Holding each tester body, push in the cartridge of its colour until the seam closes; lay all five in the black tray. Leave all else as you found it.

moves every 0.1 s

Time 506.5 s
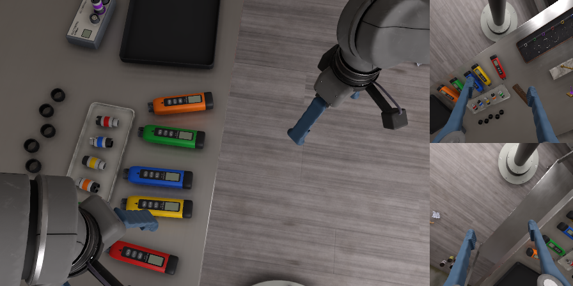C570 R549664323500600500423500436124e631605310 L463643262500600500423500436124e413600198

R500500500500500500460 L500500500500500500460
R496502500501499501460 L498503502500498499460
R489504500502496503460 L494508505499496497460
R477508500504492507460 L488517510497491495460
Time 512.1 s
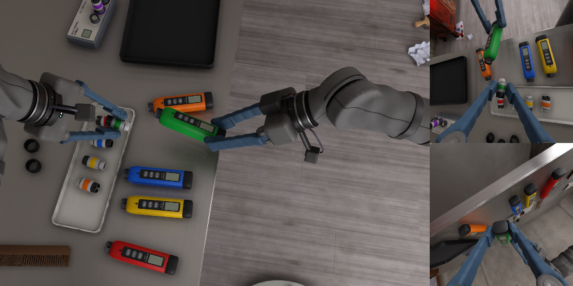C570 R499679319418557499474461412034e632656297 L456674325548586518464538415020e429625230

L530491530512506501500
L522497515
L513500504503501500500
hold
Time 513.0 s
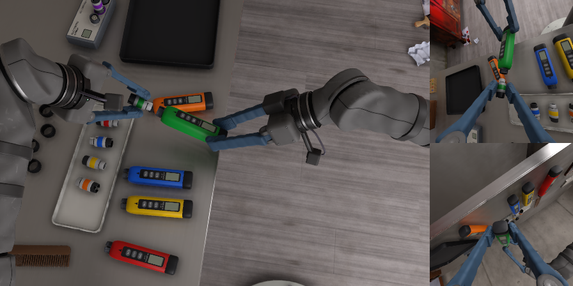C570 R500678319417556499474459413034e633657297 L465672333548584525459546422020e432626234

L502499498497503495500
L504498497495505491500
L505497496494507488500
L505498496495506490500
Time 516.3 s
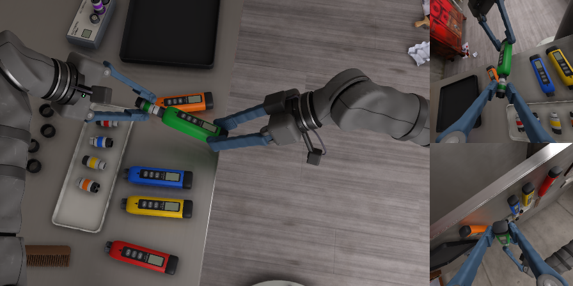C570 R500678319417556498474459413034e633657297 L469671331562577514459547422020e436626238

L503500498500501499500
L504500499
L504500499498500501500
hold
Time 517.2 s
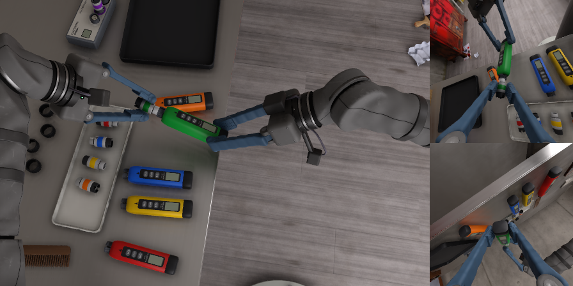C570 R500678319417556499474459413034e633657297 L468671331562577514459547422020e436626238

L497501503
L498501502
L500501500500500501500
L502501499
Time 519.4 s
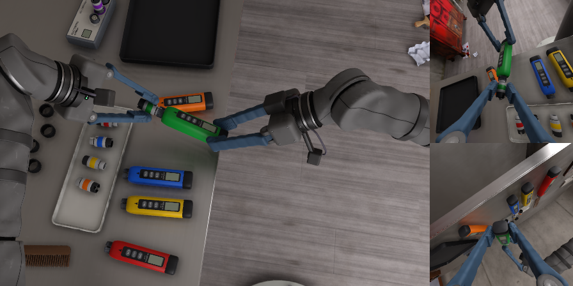C570 R500678319417556498474459413034e633657297 L470672330561578514459546421020e436626238

R495493503500501502500 L513502495
L513502495
R494494504
R494495503
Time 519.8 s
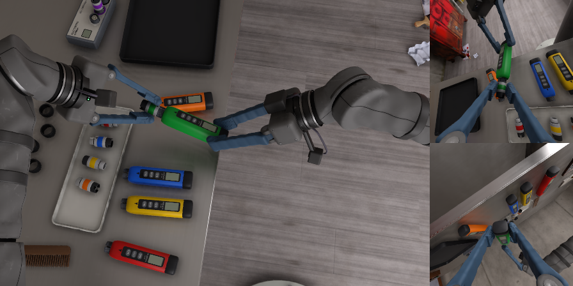C570 R500677319417556498474458413034e633656297 L471671329563577513460546421020e436626238

R494496503
R495498503 L507503499499502499500
R496501502500501501500 L504504500500501500500
R498503502500501500500 L500504502501501501500
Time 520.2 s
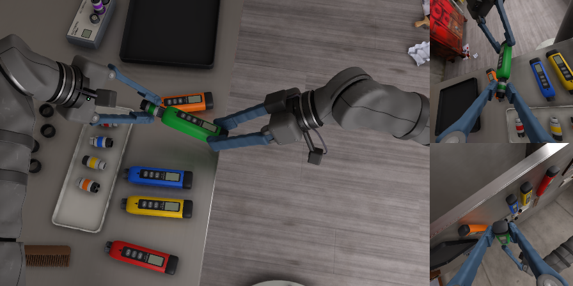C570 R500677319417556498474458413034e633656297 L471671330563577513460546421020e436626238

R499505501 L497503503501500502500
L497502502
R500503500500500499500
L498500501
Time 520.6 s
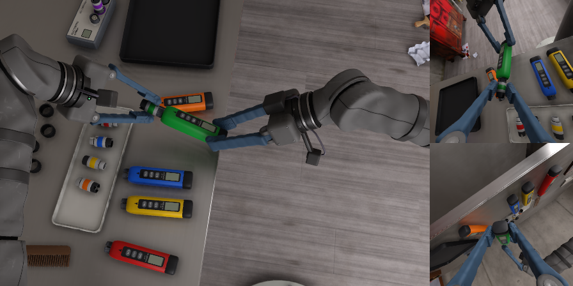C570 R500678319417555499474458413034e633657296 L471672330562578513459546421020e436626238

hold
hold
L499499501501499500514
hold
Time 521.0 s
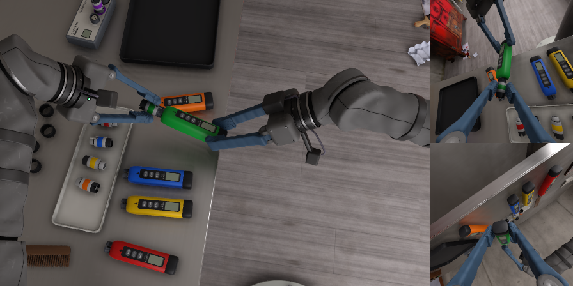C570 R500678319417556499474459413034e632657297 L471673330562578514459546421021e436626238

hold
L499499500500500500500
R501500500
R504501499 L497495498
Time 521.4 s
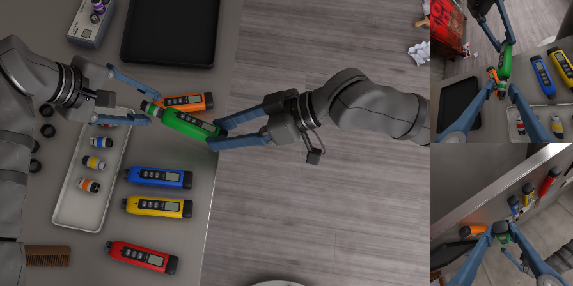C570 R500679319418557498474459413034e632656297 L470672330562577514460547421034e436626238

R507501501501500500500 L494491497500500501500
R507502511503500498500 L488487497500499503500
R505503526506500496500 L484488497499497507500
R500505546510500493500 L481495499498494512500
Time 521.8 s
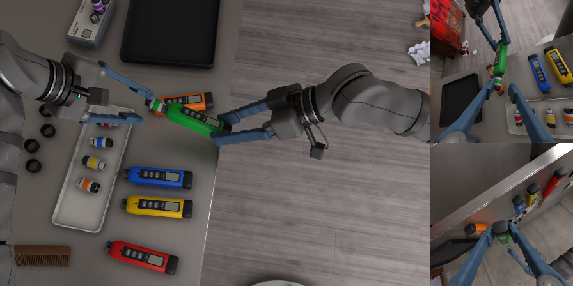C570 R502680324419559501473463411034e633655297 L466668329558580515459544420034e435624237

R495505560513500491500 L482503501498491517500
R491504568514501490500 L483510503498490520500e496495496
R490504571515501489500 L483513504498490521500
R490504572515502489500 L483513504498490521500
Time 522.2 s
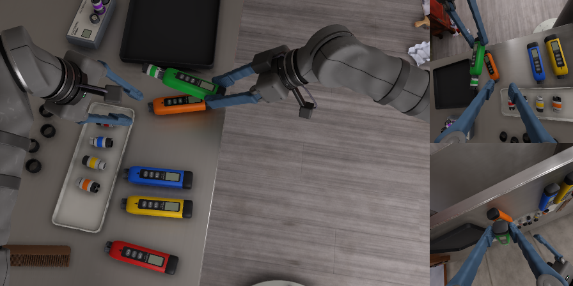C570 R499681346426567510470481407034e623650302 L460671330536591518459533415034e433621235

R491504572515502489500 L483513504498489522500
R491504572515502490500 L483513504499489522500
R491504572516501490500 L482513504499489522500
R490504573516501490500 L482513504498490521500
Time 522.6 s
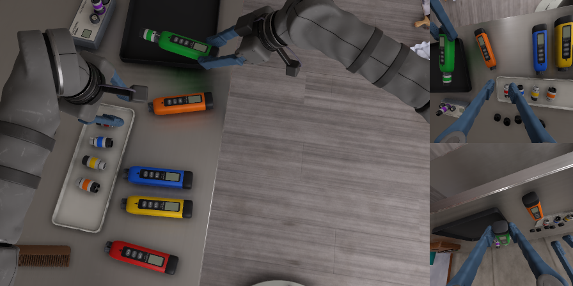C570 R496683370435573522468500405034e607643305 L454676332510598520464522409034e433619236

R490503570515501490500 L482512503498490521500
R492503558513502491500 L483512503498490521500
R495502542510502493500 L483511503498490522500
R497501525507502496500 L483512503498489522500
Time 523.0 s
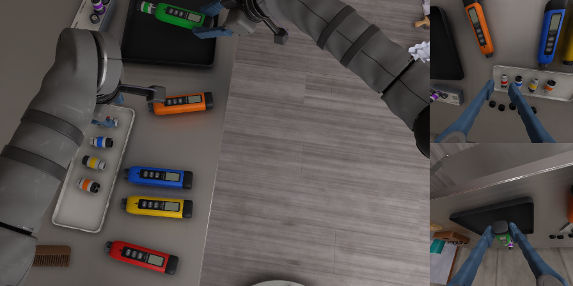C570 R493684388442575532468515406034e586634304 L448680332484597516471511405034e437616240

L484512503498489522500
L484512503498489522500
L484511503498490521500e524493521
R500500500500500500500 L487508503498492517500e522492518
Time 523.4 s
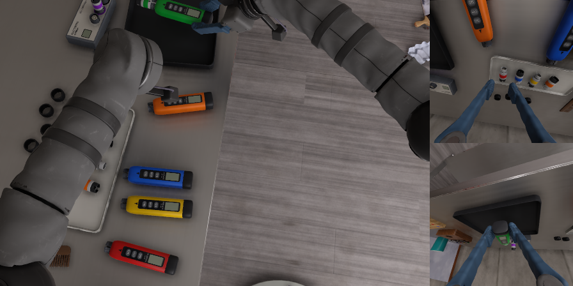C570 R493684390443575534468518407034e582632303 L443684334459590511481503402034e444614247

L490505502499494513500e517492514
L494503500
L497501500
hold
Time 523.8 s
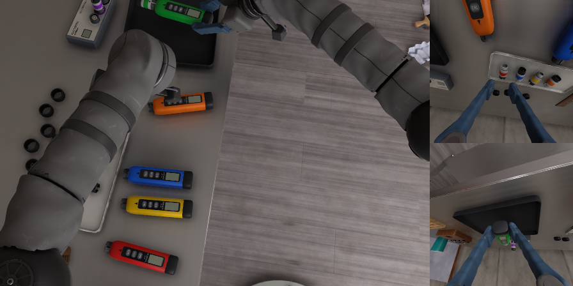C570 R493684390443575534468518407034e582632303 L441685334451587508485501401034e448612250

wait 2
R500505499501498500500 L500505500500500500497
R500511499501496500500 L500511500e504502503
R500520499501496500500 L498521500499499500500e506505504
R499525499501497501500 L497526500
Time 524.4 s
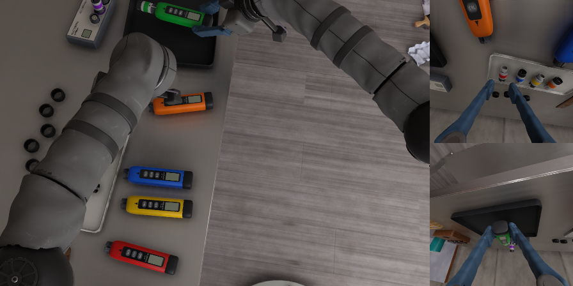C570 R493687390442575533471518406034e581632302 L441688334450587508485500401033e449613251

R499524499 L496525500
R499518499 L497520500
R500510500 L498512500
hold
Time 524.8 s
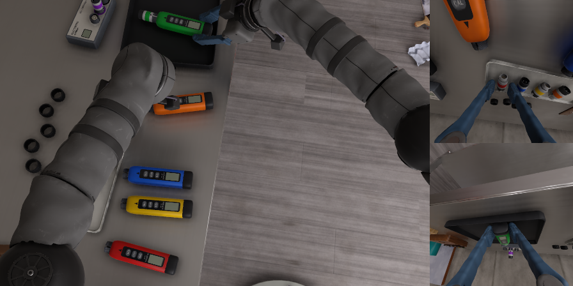C570 R493694390441574532472519406034e578634301 L440695334450587507486500401031e451617252

R500501500
hold
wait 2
R500500500500499500510 L500500500500500500469
R500500500500499500506
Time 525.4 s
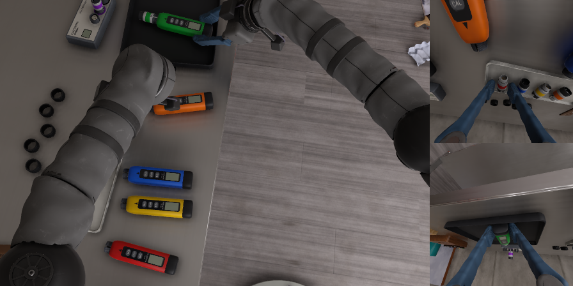C570 R493694390441574532472519406034e578634300 L440696334450587507486500401031e451617252

hold
hold
hold
hold
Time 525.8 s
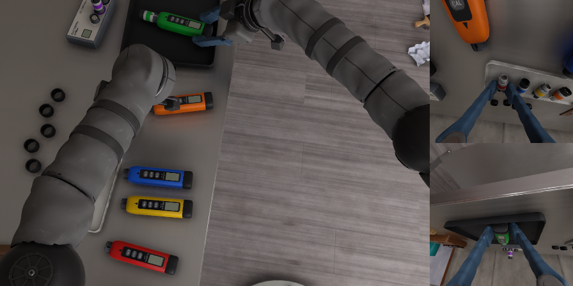C570 R493694390441574532473519406040e577634300 L440696334450587507486500401020e451617252

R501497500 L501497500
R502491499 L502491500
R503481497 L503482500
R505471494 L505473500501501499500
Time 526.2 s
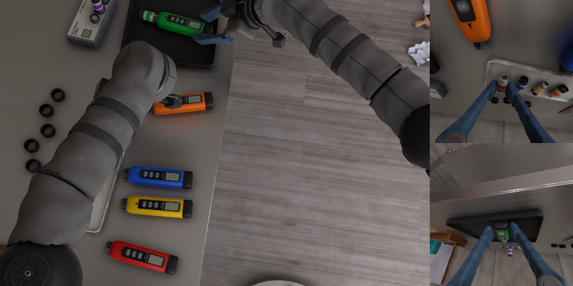C570 R493690389441574532473519406040e581635302 L440692334450587507486500401020e450615252

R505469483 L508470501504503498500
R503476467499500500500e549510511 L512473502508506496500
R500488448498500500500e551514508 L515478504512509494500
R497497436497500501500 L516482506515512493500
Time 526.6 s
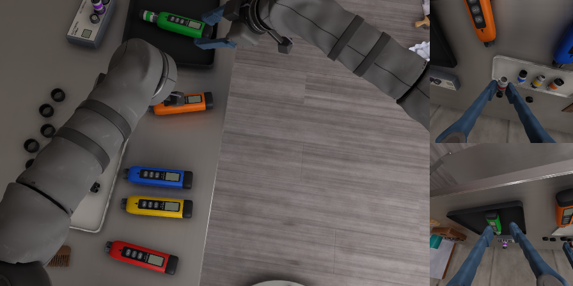C570 R494682378442574532472519406040e596638305 L444684335455587519479510403020e445610247

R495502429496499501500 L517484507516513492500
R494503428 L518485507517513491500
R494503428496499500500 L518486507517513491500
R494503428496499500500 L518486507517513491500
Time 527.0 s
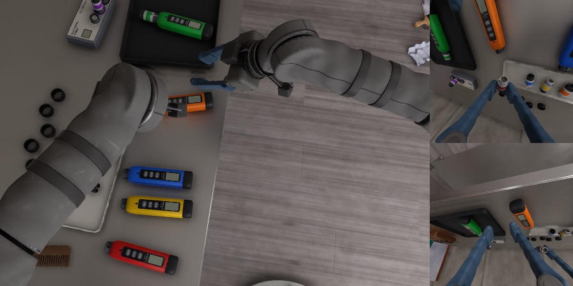C570 R492683354441575530472516405040e608643305 L450678337468585542466531411020e434611238

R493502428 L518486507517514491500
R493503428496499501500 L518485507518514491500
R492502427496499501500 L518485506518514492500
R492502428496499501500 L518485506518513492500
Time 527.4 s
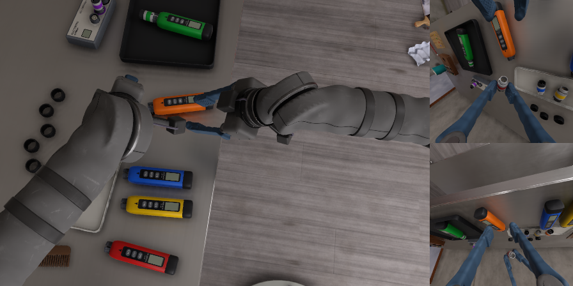C570 R490684330440575527472512405040e612647303 L457673339484577562457552426020e426616228

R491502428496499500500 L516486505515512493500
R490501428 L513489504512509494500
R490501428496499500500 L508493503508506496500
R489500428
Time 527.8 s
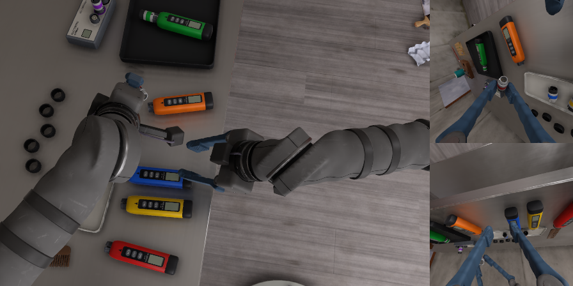C570 R488684308439576524473509404040e609651302 L460670341495569572454563437020e423621221

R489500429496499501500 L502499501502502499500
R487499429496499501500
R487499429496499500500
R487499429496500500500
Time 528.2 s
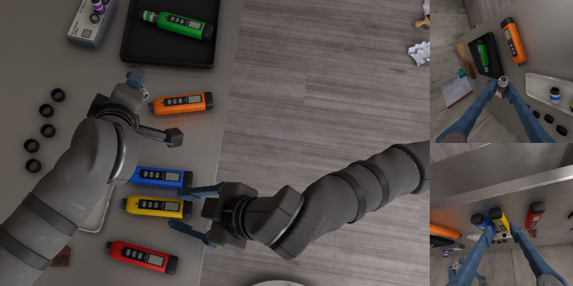C570 R483684281439576520474504404040e600655298 L461670341497568574454564439020e422622220

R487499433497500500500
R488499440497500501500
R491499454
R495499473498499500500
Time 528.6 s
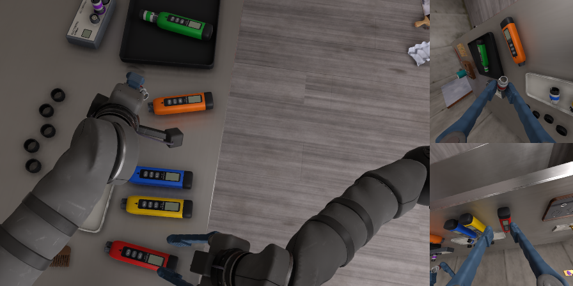C570 R480684263438576518473501404040e588658293 L461670341497568574454564439020e422622220

hold
hold
hold
R498503500500500500507
R496508501
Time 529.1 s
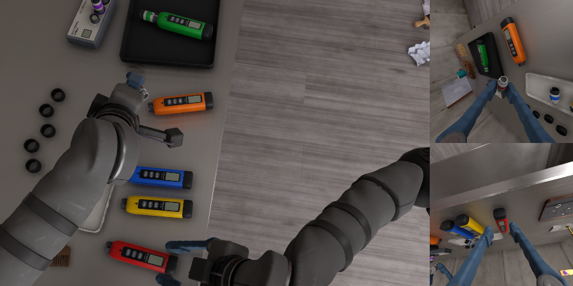C570 R479684261438577517474500403040e587659293 L461670341497568574454564439020e422622220

R494516501
R493523501
R494526501
R495525500
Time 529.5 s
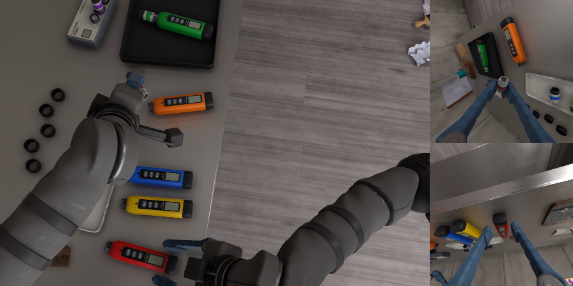C570 R477689261438577517474500403047e587662291 L461670341497568574454564439020e422622220

R496518501
R498512501
hold
hold
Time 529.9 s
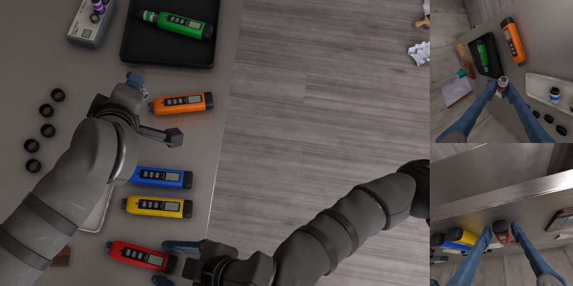C570 R476695261438577517474500403047e588664289 L461670341497568574454564439020e422622220

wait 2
R500500500500500500460
R500500500500500500460
R500500500500500500460
R500500500500500500460
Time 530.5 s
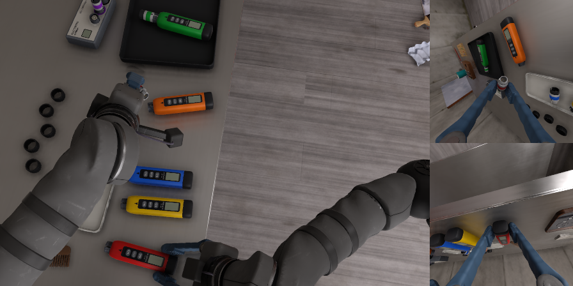C570 R476695261438577517474500403034e588664289 L461670341497568574454564439020e422622220

R500500500500500500490
R500500500500500500490
R500497500500500500490 L503500504499499501500
R502491500 L508501511498498503500
